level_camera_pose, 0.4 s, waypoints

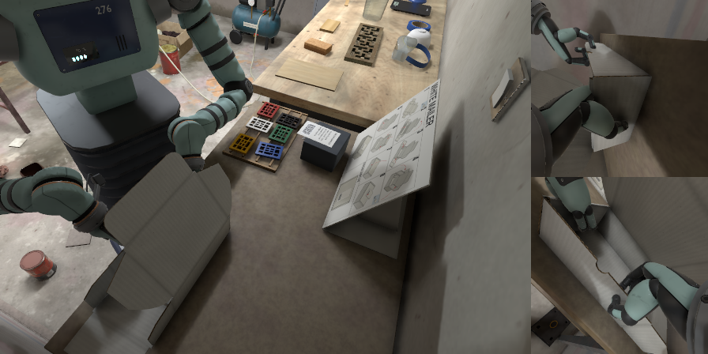R -253 619 319, -1 100 1, 94 1 -34, 0, tips 15 29 90, 17 41 90, 5 40 54. L -118 638 433, 55 80 -26, 43 0 90, 4, tips 9 -32 102, 17 -49 104, 3 -50 104. Base. Camera 665, 4 75 66, 100 -6 0
R437655330499600501594501466000t500500500i500500500m500500500 L470659358555580474543500590004t500500500i500500500m500500500 B500500500

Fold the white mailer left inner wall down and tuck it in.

R437657330499600502594502466000t503522485i504482485m500498499 L471663358556579473544500590000t506487495i500506498m500504499
